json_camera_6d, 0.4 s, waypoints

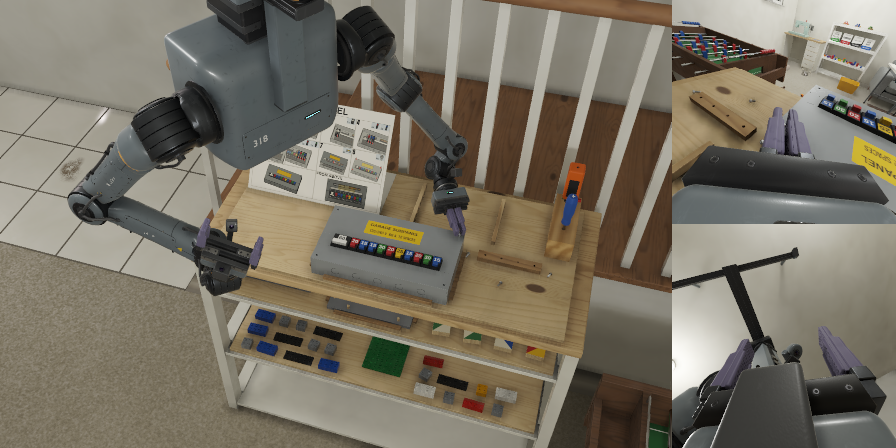R -196 23 1434, 22 -43 -88, 94 33 7, 94. L 339 16 2090, 19 84 -51, -98 16 -11, 8. Base. Camera 1625, -3 -69 -72
{"right": {"position": [-0.196, 0.023, 1.434], "rotation": [-0.258, 0.842, -0.474, 0.942, 0.329, 0.071], "gripper": 0.094}, "left": {"position": [0.339, 0.016, 2.090], "rotation": [0.011, -0.526, -0.850, -0.982, 0.156, -0.109], "gripper": 0.008}, "base": [0.000, 0.000, 0.000]}

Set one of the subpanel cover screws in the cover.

{"right": {"position": [-0.196, 0.023, 1.434], "rotation": [-0.258, 0.842, -0.474, 0.942, 0.329, 0.071], "gripper": 0.094}, "left": {"position": [0.338, 0.017, 2.092], "rotation": [0.012, -0.526, -0.850, -0.982, 0.156, -0.110], "gripper": 0.005}, "base": [0.000, 0.000, 0.000]}
